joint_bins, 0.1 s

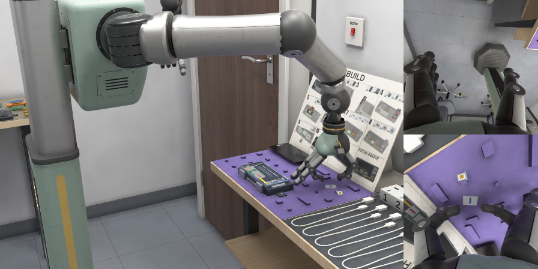R joints 95 35 -124 79 -60 10 -25, 591 -287 20, -1 1 -100, -94 35 1, 35, tips 0 -27 129, 23 103 129, 0 25 131, -23 100 131. L joints 149 67 -137 133 -84 21 -122, 379 349 255, 0 0 -100, 0 -100 0, 126, tips 0 76 145, 23 -74 147, 0 -74 147, -23 -74 147. Torso joints 704. Base. Camera -225 -1324 632, 36 87 -34, 92 -40 -4

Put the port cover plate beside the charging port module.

126 128 128 127 129 127 129 70 128 128 128 128 128 128 128 128 128 128 128 128 128 128 128 128 128 128 128 255 128 128 128 128 128 128 128 128 128 128 128 128 128 128 128 128
